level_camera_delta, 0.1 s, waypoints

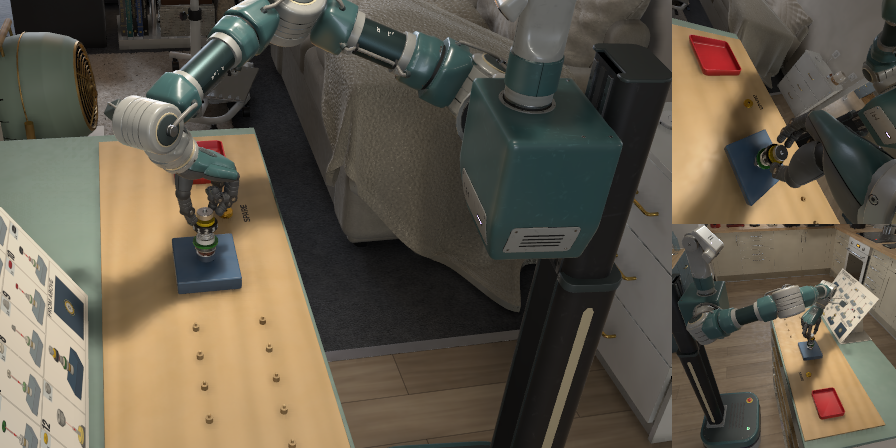R -150 768 1097, 0 100 0, 68 0 73, 32, tips 15 23 124, 24 70 126, 6 70 125, -10 40 66, -21 39 60. Base. Camera 894, 4 58 81, 100 -7 0

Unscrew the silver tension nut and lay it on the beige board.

R501500500500612500499t500500500i501500500m500500500r500501500l500500500 B500500500
